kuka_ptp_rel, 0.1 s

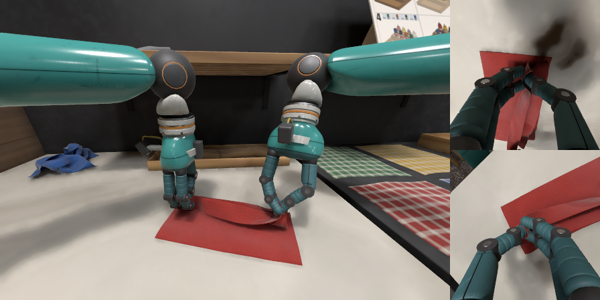R joints 71 51 -63 94 102 -87 4, 403 -126 57, -34 24 -91, 62 78 -3, 0, tips 0 -2 145, 12 2 147, -12 4 147. L joints 77 34 -66 90 74 -90 -125, 462 51 32, 0 0 -100, 97 -26 0, 0, tips 0 8 146, 12 -7 148, -12 -5 147. Torso joints 478. Base. Head -5 22. Camera 201 -8 249, 92 -8 -38, -9 -100 0

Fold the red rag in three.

R: PTP_REL {A1 0.12, A2 0.77, A3 -0.14, A4 2.32, A5 -2.44, A6 1.14, A7 1.45}
L: PTP_REL {A1 0.46, A2 -0.86, A3 0.02, A4 -2.15, A5 1.40, A6 -1.11, A7 -1.14}
